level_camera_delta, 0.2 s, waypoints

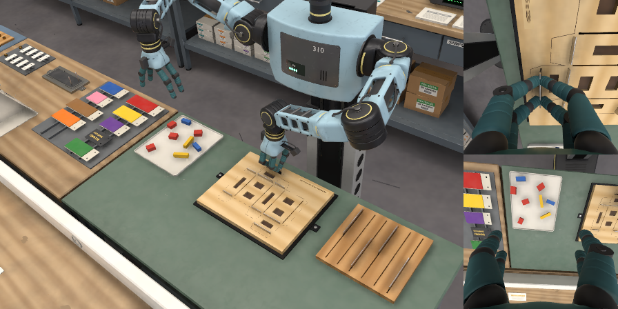R -308 829 1236, 0 100 0, 81 0 -58, 112, tips 19 -66 131, 19 66 131, -19 66 131, -19 -66 131. L 25 1078 1097, -6 100 5, -66 0 -75, 0, tips 18 5 130, 19 -7 130, -19 -6 130, -19 5 130. Base. Camera 1124, -7 68 73, 99 10 0

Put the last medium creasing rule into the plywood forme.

R501500500500500500500 L500501498500500500500t500479487i500532476m500532477r500471479 B501499500
